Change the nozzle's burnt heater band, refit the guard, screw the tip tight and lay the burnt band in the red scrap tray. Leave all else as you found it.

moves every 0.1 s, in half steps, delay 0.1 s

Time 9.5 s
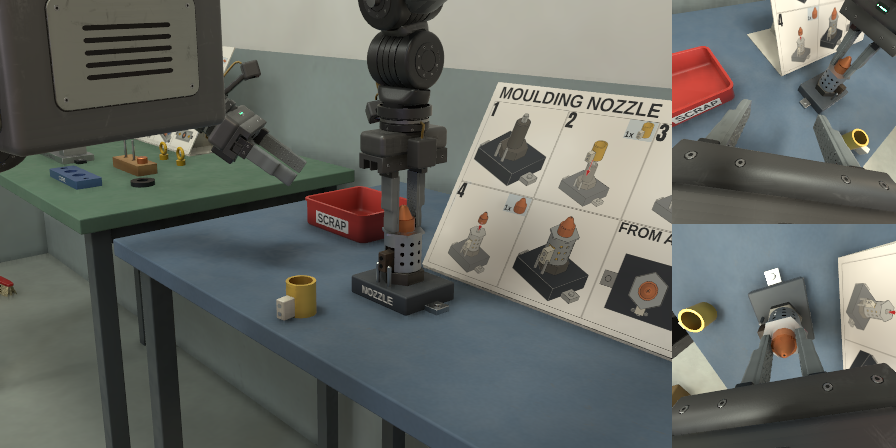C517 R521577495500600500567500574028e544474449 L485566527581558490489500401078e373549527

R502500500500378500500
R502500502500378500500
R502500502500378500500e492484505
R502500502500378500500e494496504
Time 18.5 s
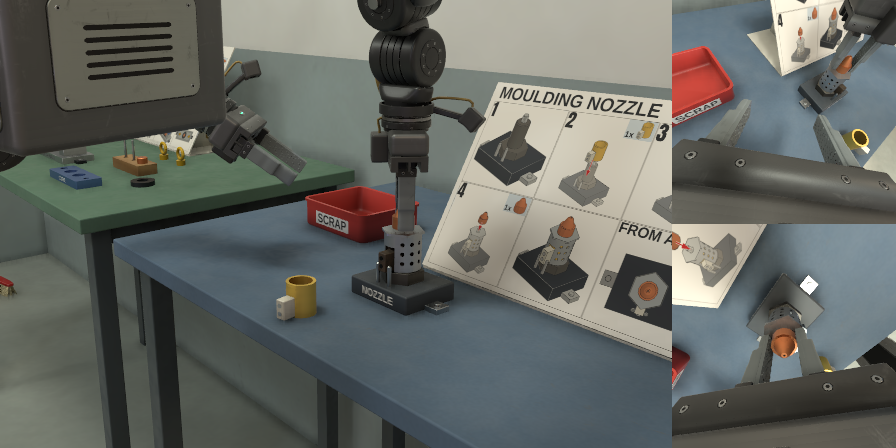C517 R521576495500600500528500404038e541467450 L485566527581558490489500401078e373549527

R498500502500462500500
hold
hold
hold
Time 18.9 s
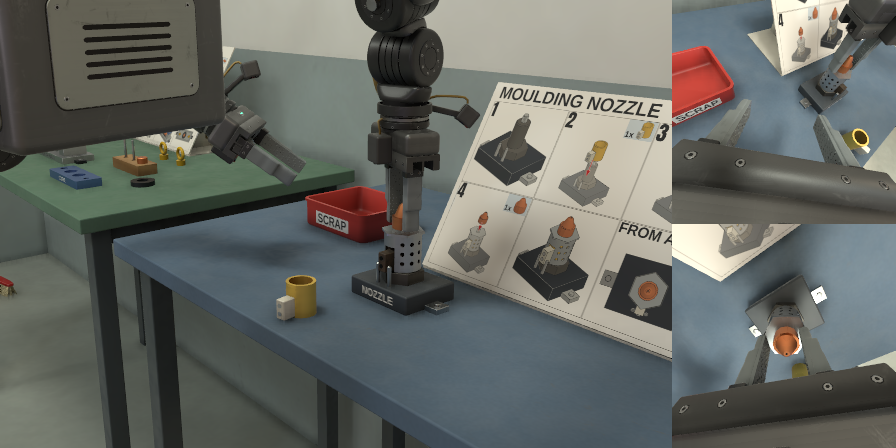C517 R521576495500600500536500407038e540466451 L485566528581558490489500401078e373549527

R500500498
hold
hold
hold
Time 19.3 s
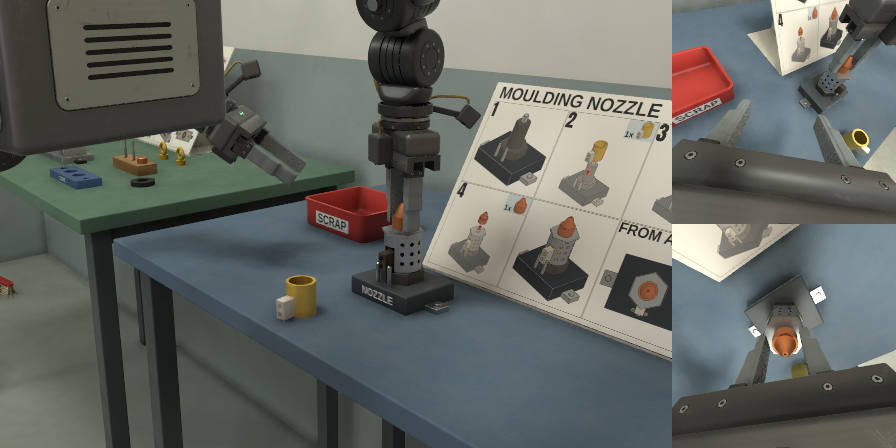C517 R521576495500600500536500407038e540466451 L485566528581558490489500401078e373549527

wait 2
R500500500500546500500
R500500500500592500500
R500500500500624500500
R500500500500628500500
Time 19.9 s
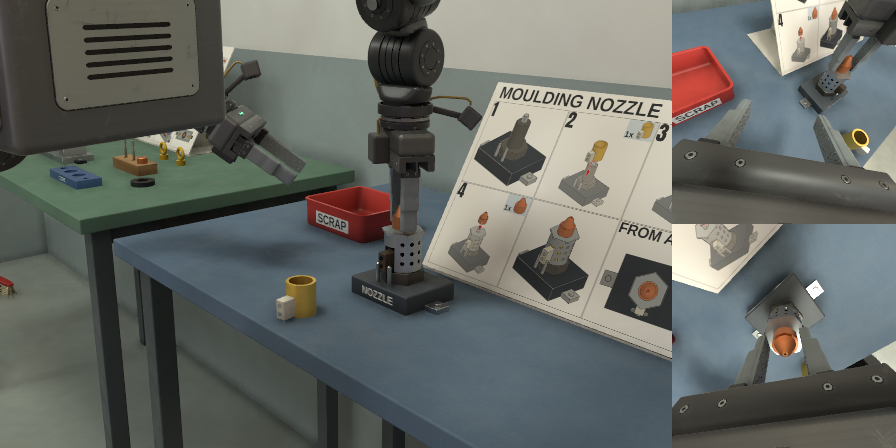C517 R521576495500600500500500400038e542470450 L485566528581558490489500401078e373549527

R500500500500628500500
R500500500500628500500
R500500500500628500500
R500500500500628500500
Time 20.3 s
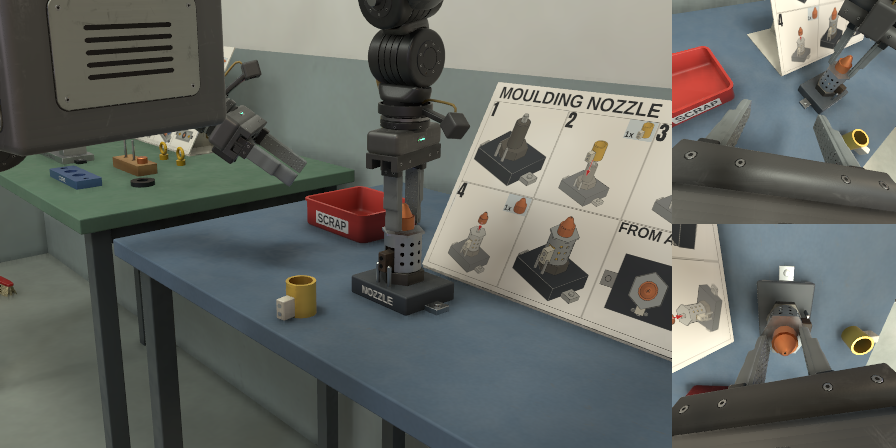C517 R521576495500600500426500433038e546476448 L485566528581558490489500401078e373549527

R500500498500628500500
R500500500500628500500
R500500498500628500500e507524491
R500500500500628500500e502508500
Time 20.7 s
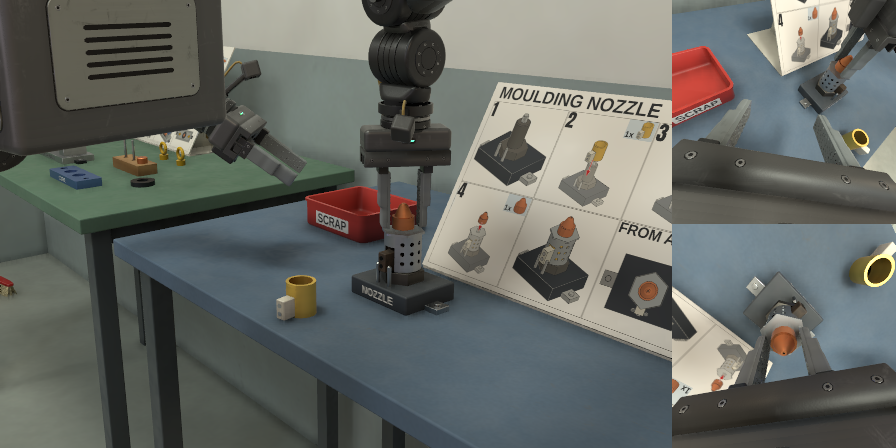C517 R521576495500600500401500510038e548482446 L485566528581558490489500401078e373549527

R500500500500628500500
R500500500500628500500e498498502 Le500498500
R500502498500628500500e496494502 Le500500504
R500498500500628500500e496492504 Le500500506
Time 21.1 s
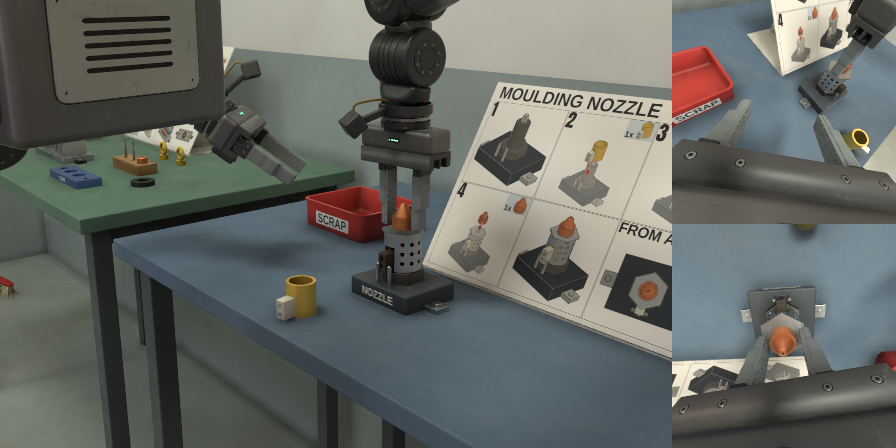C517 R521576495500600500441500581038e548482446 L485566528581558490488500401078e372548527

R498500500498628500500e496498504
R498498500500626500500e500502502
R500498500500626500500e498500500 Le502500500
R500498498500628500500e502502498
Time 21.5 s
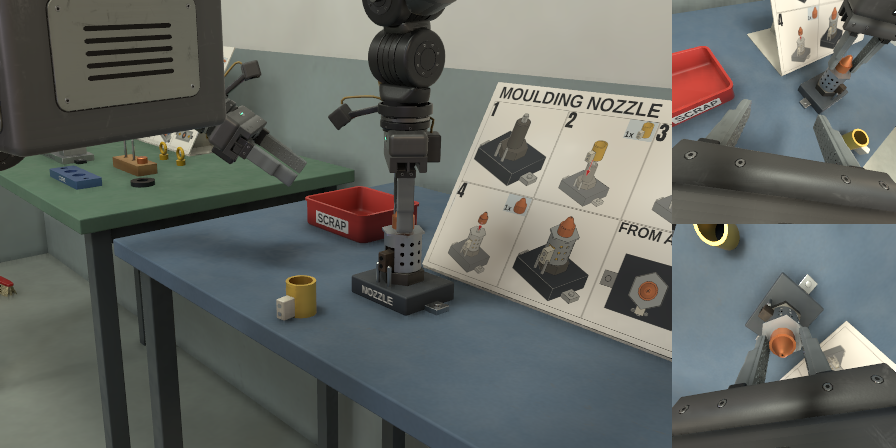C517 R521576495500600500520500598038e547482446 L485566528581558490488500401078e372548528

R500500500500630500500e500500500 Le502500498
R500502500500628500500e500504502
R500500500500626500500e500498502
R500500500500628500500e500502498
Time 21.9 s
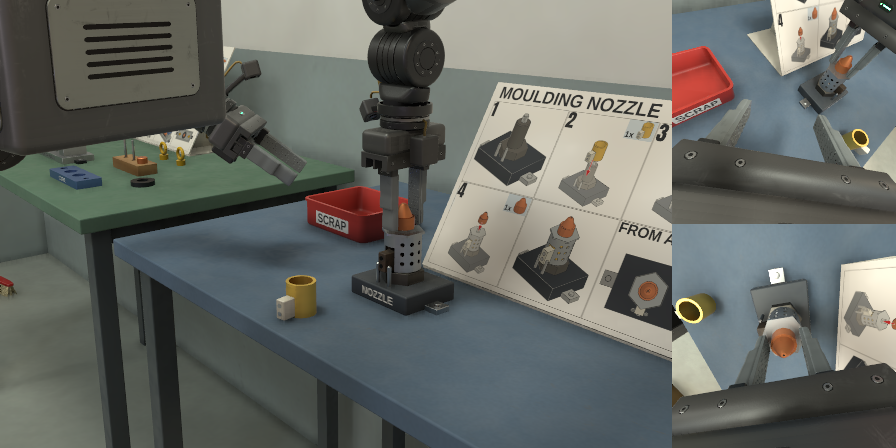C517 R521577495500600500591500542038e547482446 L485566528581558490489500401078e373549527

R500498500500630500500e500496500 Le500496500
R500500498500620500500e500500502
R500500498500580500500
R500500500500538500500
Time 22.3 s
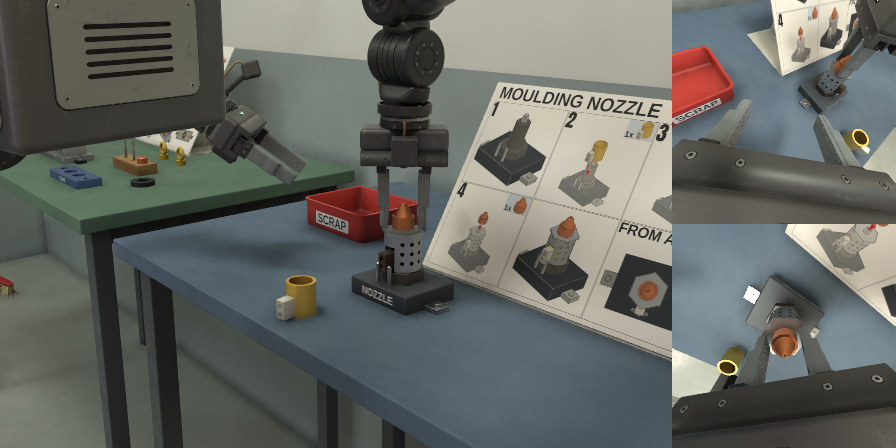C517 R521576495500600500597500474038e547482446 L485566528581558490488500401078e372548527

hold
R500500500500500500462
hold
hold
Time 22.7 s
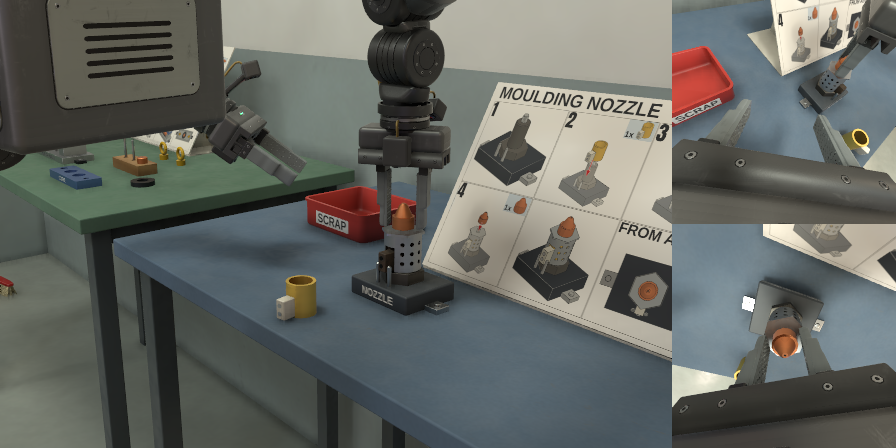C517 R521576495500600500594500466036e547483446 L485566528581558490489500401078e372548527

R498500500500500502500
hold
hold
R498500500500454500500
R498500500500408500500
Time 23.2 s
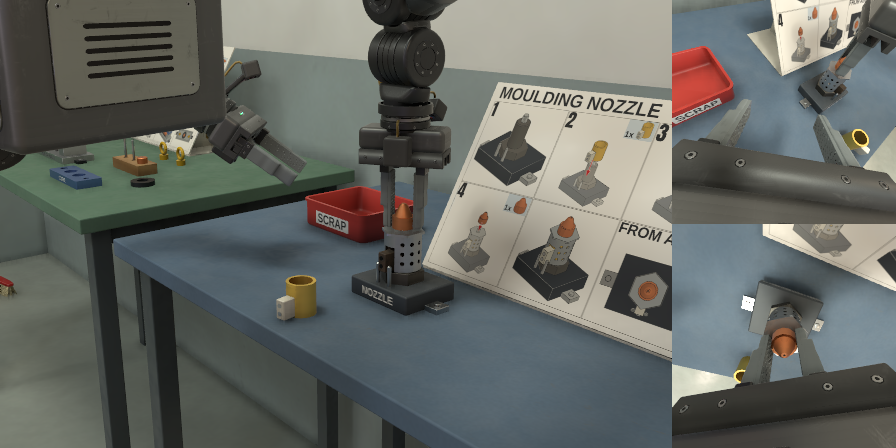C517 R521576495500600500594500466029e547482446 L485566528581558490489500401078e372548527

R500500500500376502500e490468507
R500500500500372500500
R500500500500372500500
R500500500500372500500
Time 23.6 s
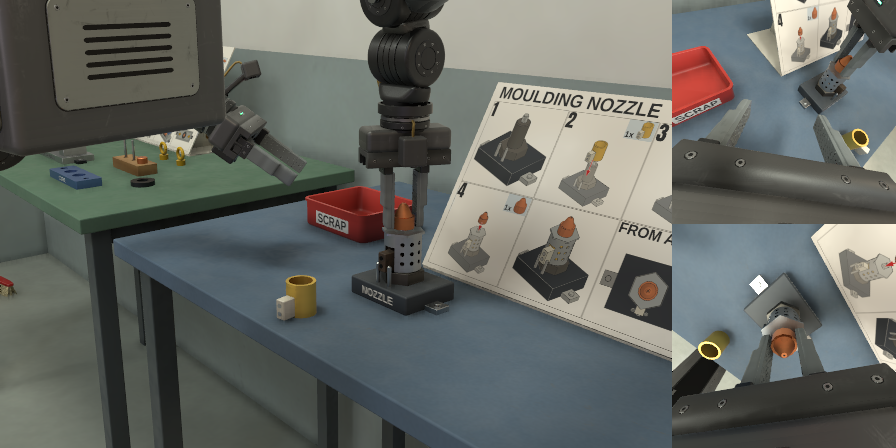C517 R521576495500600500591500542029e546476448 L485566528581558490489500401078e372549528

R500500500500372500500e487470509
R502500500500372500500
R502500502500372500500
R502500502500372500500
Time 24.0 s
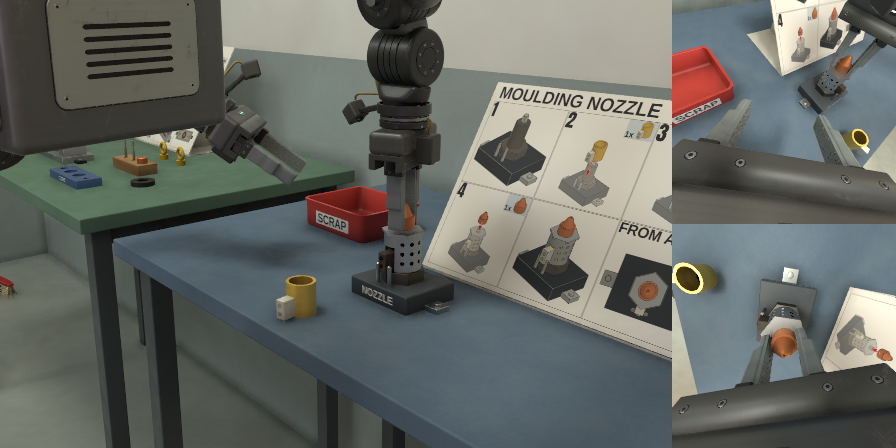C517 R521576495500600500530500595029e543471449 L485566528581558490489500401078e372548527

R502500502500372500500e494486502
R502500502500372500500e496496502
R502500502500372500500e500502500
R502500504500372500500e500500500
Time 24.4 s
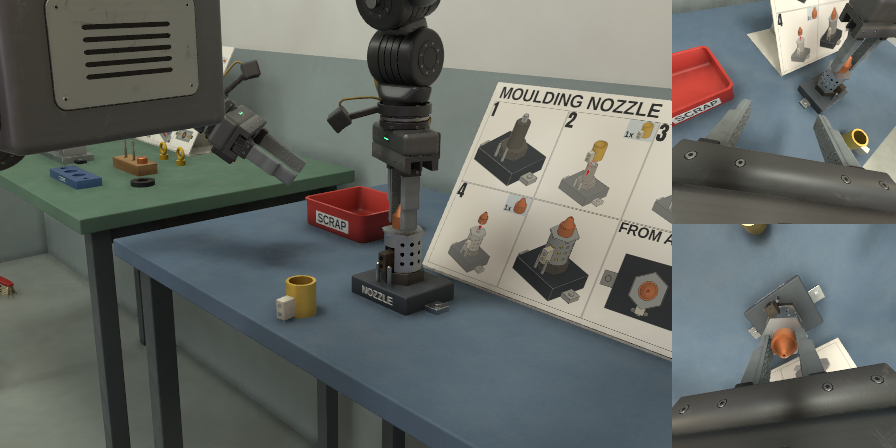C517 R521576494500600500441500580029e542469450 L485566527581558490489500401078e372548527

R502500504500372500500e500500500
R502500504500372500500e500500500
R500500504500372500500e500500500
R500500504500372500500e500500500
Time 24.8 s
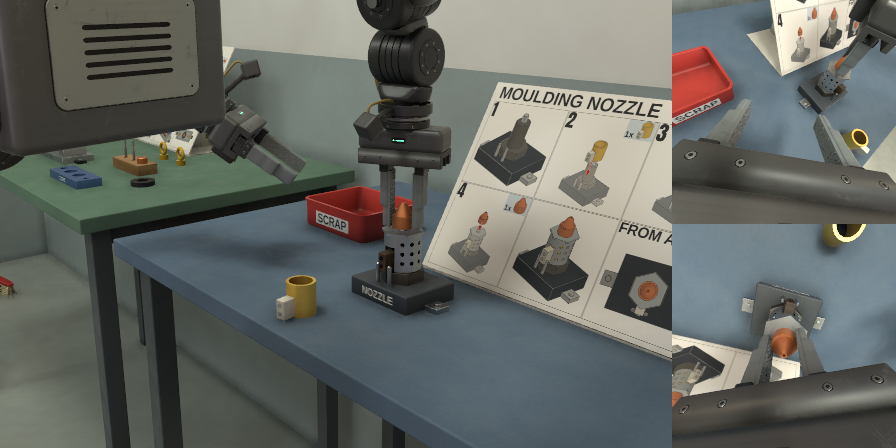C517 R521576494500600500400500509029e542469450 L485566527581558490488500401078e372549528

R500500504500372500500e500500500
R500500504502372500500e500500500
R498500504502372500500e500500500
R498500504500374500500e500500500
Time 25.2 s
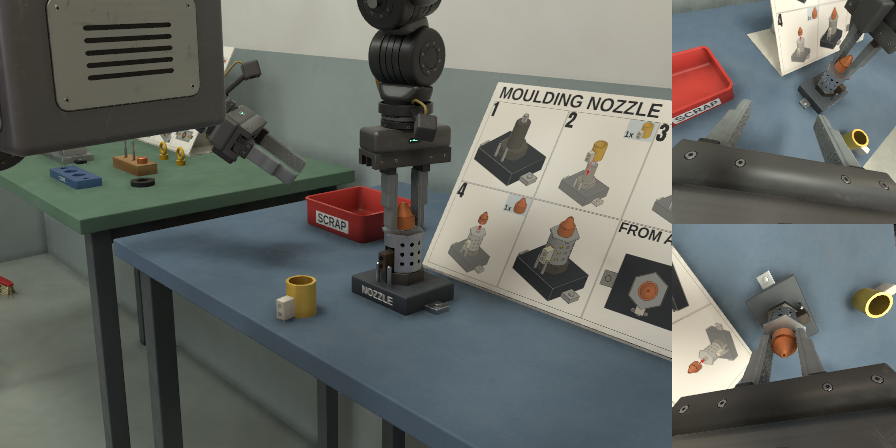C517 R521576494500600500420500441029e542469450 L485566527581558490488500401078e372548528

R498500504500372500500e500500500
R498500504500372500500e496496502
R498500504500372500500
R498500502500380500510
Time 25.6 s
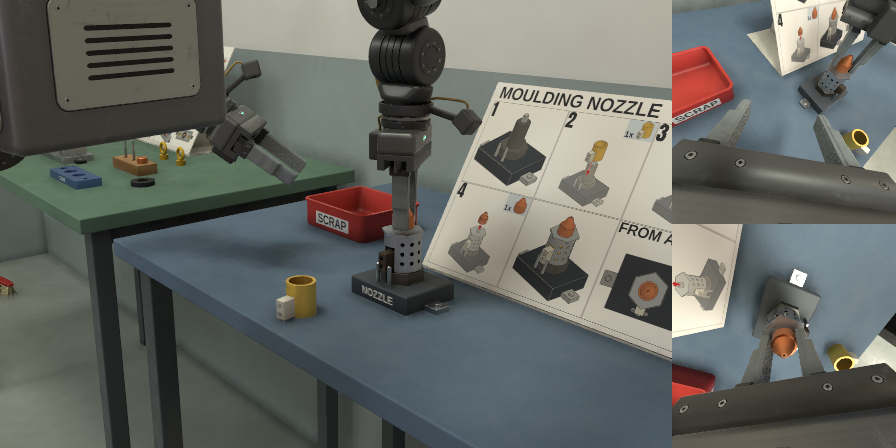C517 R522576495500600500489500401029e541468450 L485566527581558490489500401078e372549528

R498500502500416500509
hold
hold
R500498500500500500500
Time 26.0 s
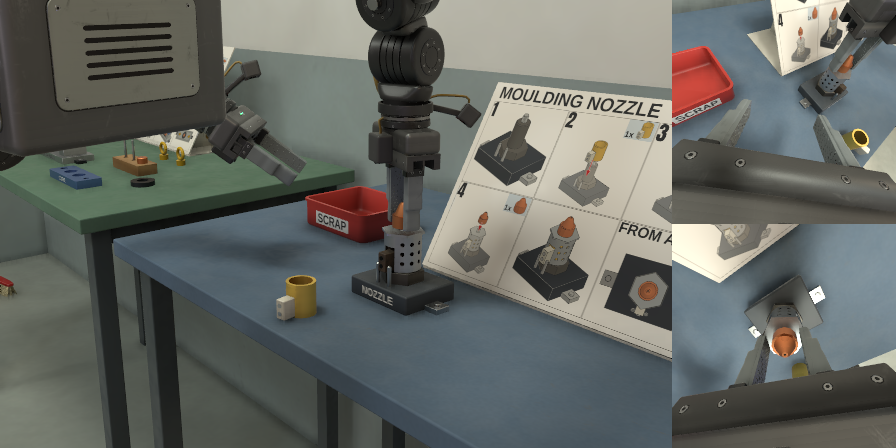C517 R521576495500600500536500407038e539466451 L485566528581558490489500401078e372549528

hold
hold
hold
hold
hold
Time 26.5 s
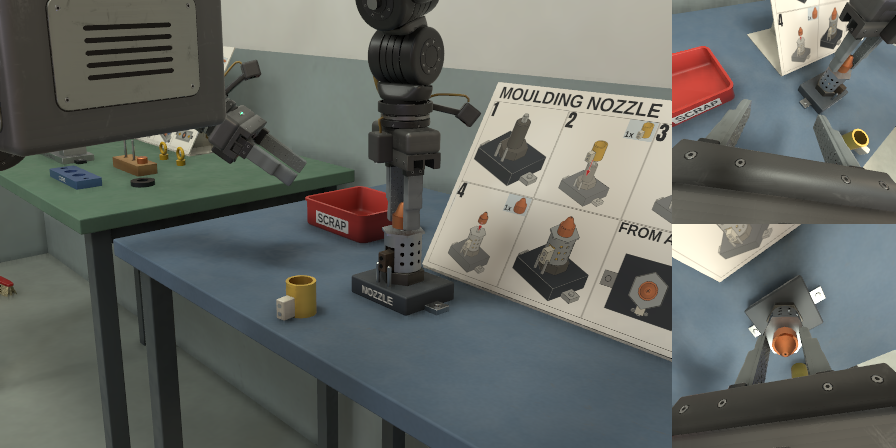C517 R521576495500600500536500407038e539465451 L485566528581558490489500401078e372549528

R500500500500546500500
R500500500500592500500
R500500498500624500500
R500500498500628500500
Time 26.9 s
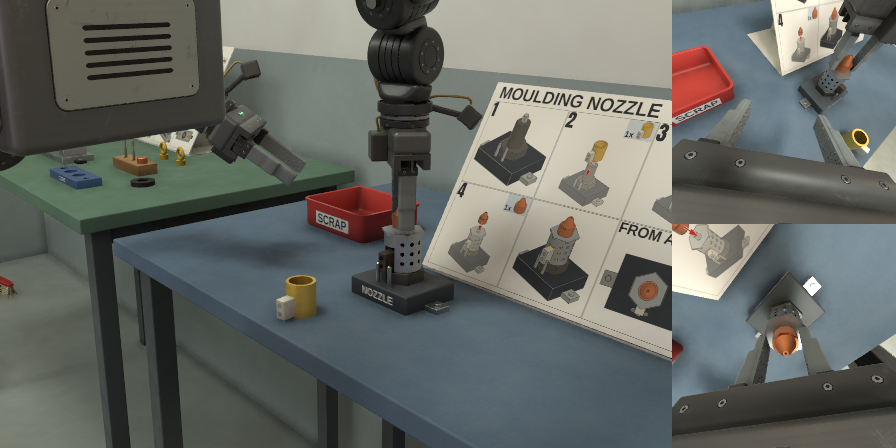C517 R521576495500600500490500400038e542469450 L485566528581558490489500401078e372549528

R500502500500630500500
R500500500500628500500
R500500500500628500500
R500500500500628500500
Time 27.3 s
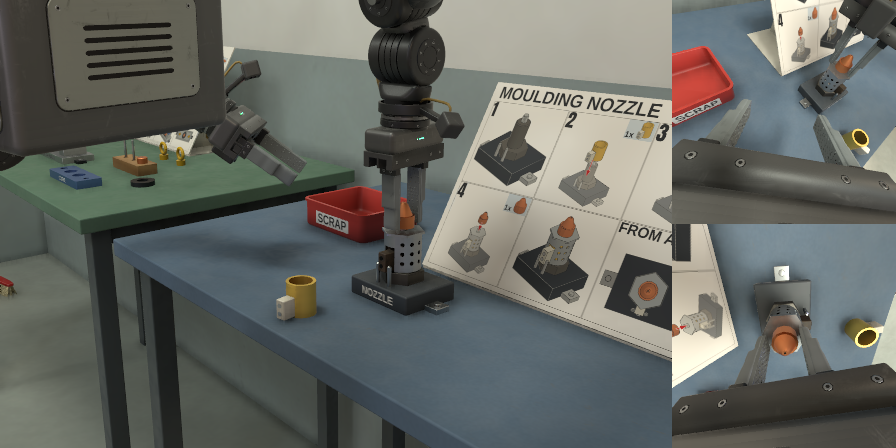C517 R521576495500600500419500441038e545475448 L485566528581558490489500401078e372549528

R500500500500628500500
R500500500500626500500
R500500500500628498500e508524493 Le500498500
R500500500500628498500e502512498 Le502498500
